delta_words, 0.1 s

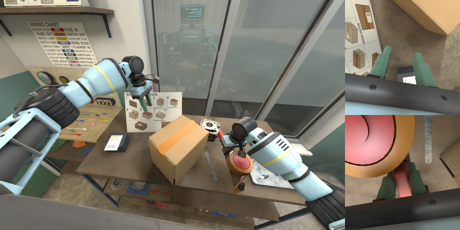R 297 547 367, 0 99 14, -99 1 -11, 22. L -131 347 498, 18 98 -6, -34 0 -94, 40. Base. Head 8 39. Camera 666, 0 63 78, 100 0 0

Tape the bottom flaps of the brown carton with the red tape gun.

R right 7 down 48 near 10 tipnear 6 cw 2 close 21 L right 0 B500500500
